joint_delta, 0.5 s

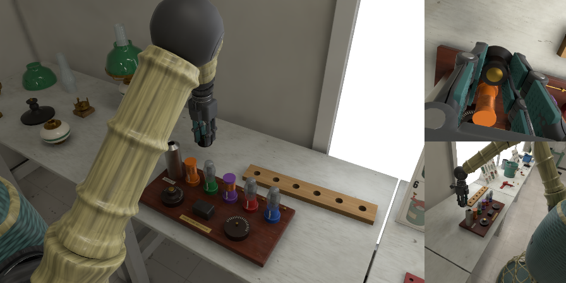R joints 142 12 24 101 -30 -51 37, 747 -117 147, 0 1 -100, -8 -100 -1, 30. Torso joints 486. Camera -33 -620 852, 67 41 -62, 48 -87 -5

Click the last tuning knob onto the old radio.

R593585437594465492464488
